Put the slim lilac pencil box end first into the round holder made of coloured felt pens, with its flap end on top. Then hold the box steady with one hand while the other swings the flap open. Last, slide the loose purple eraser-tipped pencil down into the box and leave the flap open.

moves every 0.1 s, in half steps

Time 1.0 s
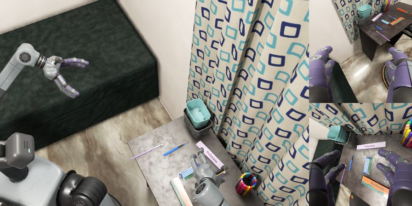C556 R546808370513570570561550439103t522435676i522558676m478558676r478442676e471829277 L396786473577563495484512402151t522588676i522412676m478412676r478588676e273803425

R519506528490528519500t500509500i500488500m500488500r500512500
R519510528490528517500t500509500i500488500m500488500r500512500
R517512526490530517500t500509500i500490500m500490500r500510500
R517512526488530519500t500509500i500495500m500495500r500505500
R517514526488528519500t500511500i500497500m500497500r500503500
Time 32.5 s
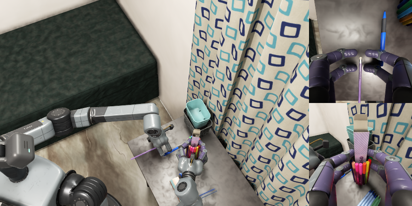C556 R535828402520531593598500479028t523477678i522524679m478538675r478462675e448832268 L496861418515599507545500411016t522519655i522484655m478483654r478517654e380795418

Lt500493497i500510495m500510496r500490496
Lt500500501i500498501m500498502r500502502
Lt500502502r500506504
Lm500492504
Lt500496500i500503501m500501503r500499503
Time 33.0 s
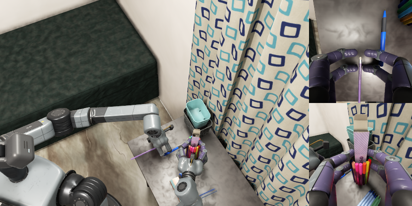C556 R535828401520531593598500479028t523477678i522524679m478538675r478462675e448832268 L496861418515599508545500411014t522517656i522483655m478485654r478515654e380795418

Lt500494500r500497502
Lt500494500i500505500
Lt500496500i500505500m500504500r500496500
Lt500496500i500505500m500504500r500496500
L500506502t500497500i500505500m500504501r500496501
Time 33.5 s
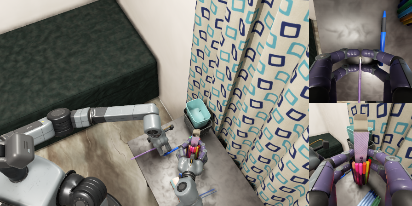C556 R535828401520531593598500479028t523477678i522524679m478538675r478462675e448832268 L496861418515599507545500411000t522510656i522490656m478489655r478511655e380795418

Lt500496500i500504500m500501501r500499501
Lt500500499i500502499m500501500r500499500
Li500502498m500502499r500498499
hold
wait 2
L500496502
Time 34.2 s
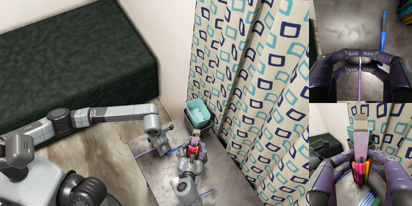C556 R535828401520531593598500479028t523477678i522524679m478538675r478462675e448832268 L496861418515599507545500411000t522509655i522492655m478489655r478510655e381795418

L500484502
L500458502
L498434500
L498420500
L502414500500500498500
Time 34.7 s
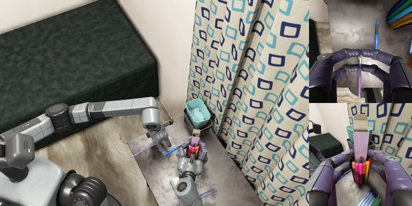C556 R535828402520531593598500479028t523477678i522524679m478538675r478462675e448832268 L496845418516598508545500411000t522509655i522492655m478489655r478510655e380790420

L506410499501502494500
L511408495501506490500
L519414492502508480500e490484515
L525422491503512472500e480496520
L529430491504514468500e473504521
